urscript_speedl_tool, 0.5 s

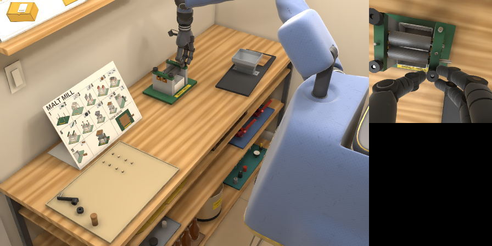R 6 1147 1920, -1 100 0, 46 0 89, 17, tips 0 -20 176, 15 21 178, -15 19 178. Base. Camera 1297, 0 63 78, 100 -1 0

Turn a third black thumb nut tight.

speedl(in_tool([0.001, -0.001, 0.000, 0.00, 0.00, 0.44]), a=5)
rq_move(255)
set_thumb([0.000, 0.017, -0.007])
set_index([0.000, -0.007, -0.003])
set_middle([0.000, -0.008, -0.005])
set_base([0.000, 0.000, 0.000])
